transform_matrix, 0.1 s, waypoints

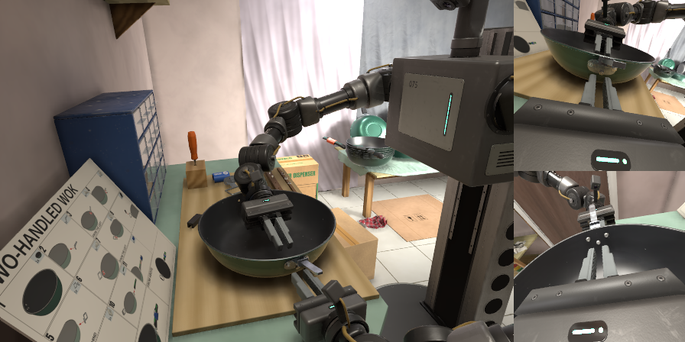R 563 178 88, -17 93 -31, 98 17 0, 12. L 547 259 58, 18 -98 -3, -98 -18 0, 14. Base. Camera 700 728 475, -15 -92 -36, -98 18 -5
right matrix: -0.055 0.985 -0.165 0.563 0.310 0.174 0.935 0.178 0.949 0.000 -0.314 0.088; gripper: 0.012
left matrix: 0.000 -0.984 0.178 0.547 -0.029 -0.177 -0.984 0.259 1.000 -0.005 -0.029 0.058; gripper: 0.014
base: 0.000 0.000 0.000

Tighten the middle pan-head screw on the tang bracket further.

right matrix: -0.053 0.985 -0.162 0.558 0.309 0.171 0.936 0.201 0.949 -0.001 -0.314 0.081
left matrix: -0.001 -0.984 0.177 0.546 -0.028 -0.177 -0.984 0.253 1.000 -0.006 -0.027 0.060
